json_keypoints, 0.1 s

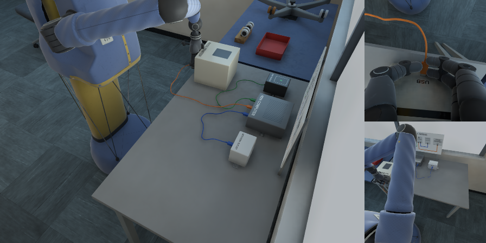R 459 328 43, 6 -1 -100, -21 98 -2, 7, tips 0 -18 159, 15 10 160, -15 14 161. Base. Camera 1153 -809 976, -39 55 -73, 82 57 -1
{"arm": {"points": [452.0, 328.3, 162.5, 462.0, 314.3, 42.9, 456.2, 341.1, 42.4], "thumb": [0.0, -17.7, 158.9], "index": [15.2, 10.4, 160.4], "middle": [-15.2, 14.0, 160.8]}, "base": [0.0, 0.0, 0.000]}

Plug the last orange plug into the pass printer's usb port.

{"arm": {"points": [458.6, 329.2, 162.6, 468.0, 318.8, 43.0, 463.8, 338.4, 42.6], "thumb": [0.0, -4.9, 151.6], "index": [15.2, 0.8, 155.2], "middle": [-15.2, 2.0, 154.7]}}
